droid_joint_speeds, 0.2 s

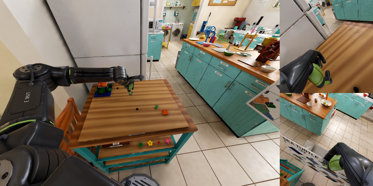R joints 133 52 -86 45 -104 113 -129, 477 -504 1290, 7 41 -91, 54 -78 -32, 0, tips 14 40 125, 18 53 126, 4 53 126, -13 52 121, -27 52 109. L joints 103 60 -109 110 59 -65 78, 530 280 936, 2 -8 -100, -95 -30 0, 15, tips 17 -26 107, 17 -68 107, 7 -44 74, -10 -40 66, -21 -39 59. Torso joints 384. Base. Head 24 41. Camera 100 33 1361, 69 30 -66, 40 -92 0

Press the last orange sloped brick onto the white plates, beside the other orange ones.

[0.00, 0.00, 0.00, 0.00, 0.00, 0.00, 0.00, 1.00, 0.000, 0.000, 0.000, 0.000, 0.000, 0.000, 0.000, 0.000, 0.000, 0.000, 0.000, 0.000, 0.000, 0.000, 0.000, -0.06, -0.08, 0.05, 0.06, 0.09, 0.33, -0.54, 0.84, 0.000, 0.000, 0.000, 0.000, 0.000, 0.000, 0.000, 0.000, 0.000, 0.000, 0.000, 0.000, 0.000, 0.000, 0.000, 0.000, 0.000, 0.000, 0.00, 0.00, 0.00]
